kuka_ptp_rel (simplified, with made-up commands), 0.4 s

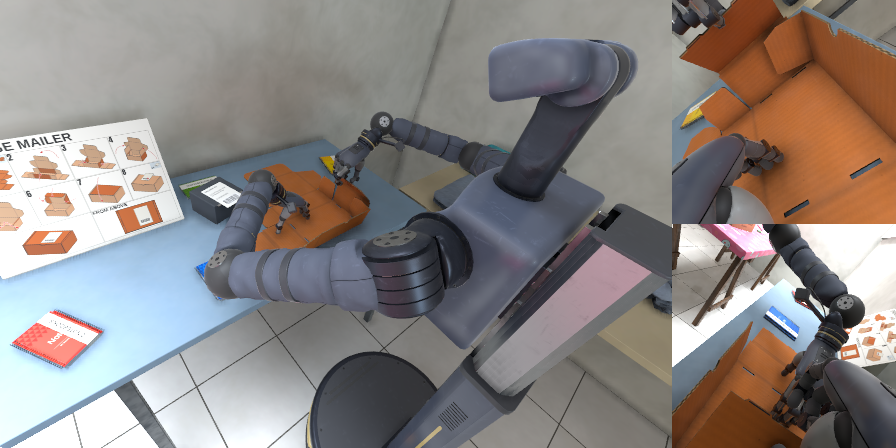R joints 65 42 -64 92 108 -69 -53, 514 -99 135, -1 17 -99, -5 98 17, 22, tips 17 21 106, 17 73 107, 6 44 74, -10 40 66, -22 39 60. L joints 55 30 -64 81 86 -62 -46, 552 66 15, 2 -2 -100, -12 99 -3, 96, tips 15 12 122, 21 -106 124, 4 -107 125, -13 -107 122, -28 -104 102. Torso joints 669. Base. Camera -71 521 703, 52 -55 -65, -62 -77 15

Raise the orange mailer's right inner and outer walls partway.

R: PTP_REL {A1 -1.79, A2 5.28, A3 3.84, A4 -1.46, A5 4.76, A6 -3.62, A7 -6.44}
R: GRIP(21.7)
L: PTP_REL {A1 0.23, A2 0.08, A3 0.07, A4 0.29, A5 0.02, A6 -0.25, A7 0.33}
L: GRIP(86.0)
